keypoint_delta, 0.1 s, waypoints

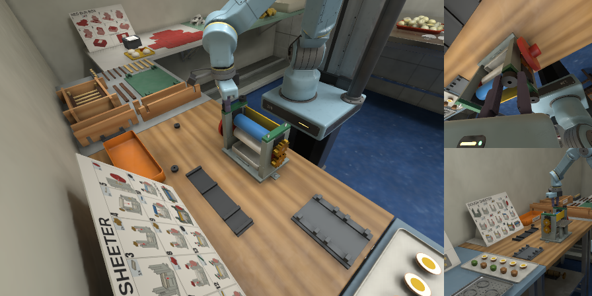R -11 342 549, 1 100 -1, -23 1 97, 25. Base. Camera 539, -4 70 71, 100 6 0

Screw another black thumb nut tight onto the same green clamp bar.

R500499498494500524506500477 B500501500
